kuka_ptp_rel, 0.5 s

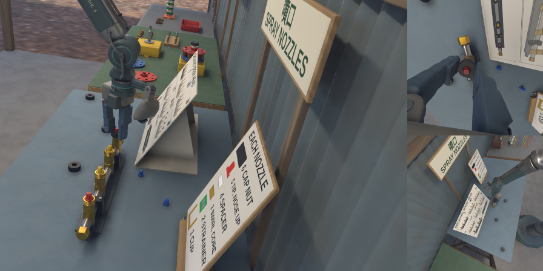R joints 14 63 81 0 35 120, 652 -154 918, 1 0 -100, 72 -69 1, 32. Torso joints 373. Base. Camera 580 -1077 1460, 29 83 -48, 96 -24 16

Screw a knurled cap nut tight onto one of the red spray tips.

PTP_REL {A1 0.44, A2 -0.75, A3 1.95, A4 -0.45, A5 -0.75, A6 42.32}
GRIP(19.9)
